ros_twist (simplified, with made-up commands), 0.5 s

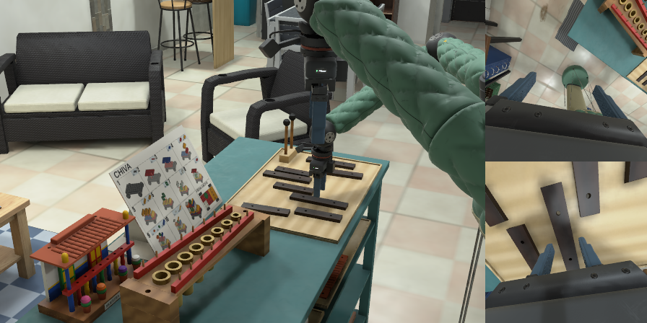R 517 -592 56, 0 0 -100, -34 -94 0, 48. L 589 316 636, 0 0 -100, 0 -100 0, 110. Base. Camera 644 1303 1003, 6 -91 -41, -100 -7 0

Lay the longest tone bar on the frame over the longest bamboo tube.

right_twist: {linear: {x: 0.002, y: 0.005, z: -0.005}, angular: {x: 0.00, y: 0.00, z: 0.00}}
right_gripper: {position: 0.048}
left_twist: {linear: {x: 0.001, y: 0.000, z: 0.000}, angular: {x: 0.00, y: 0.00, z: 0.00}}
left_gripper: {position: 0.110}
cmd_vel: {linear: {x: 0.000, y: 0.000}, angular: {z: 0.000}}
